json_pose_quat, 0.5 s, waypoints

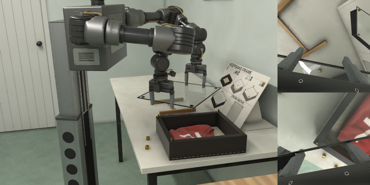R 342 1 154, 3 7 -100, 92 -38 0, 96. L 487 349 157, -3 -8 -100, 92 -38 0, 96. Base. Camera 531 -1357 639, -21 93 -29, 98 21 -4
{"right": {"position": [0.342, 0.001, 0.154], "rotation": [0.022, -0.831, -0.555, -0.034], "gripper": 0.096}, "left": {"position": [0.487, 0.349, 0.157], "rotation": [0.023, 0.830, 0.556, -0.034], "gripper": 0.096}, "base": [0.000, 0.000, 0.000]}

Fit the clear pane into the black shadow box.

{"right": {"position": [0.343, 0.010, 0.157], "rotation": [0.032, -0.830, -0.556, -0.042]}, "left": {"position": [0.485, 0.342, 0.158], "rotation": [0.034, 0.829, 0.556, -0.040]}, "base": [0.000, 0.000, -0.039]}
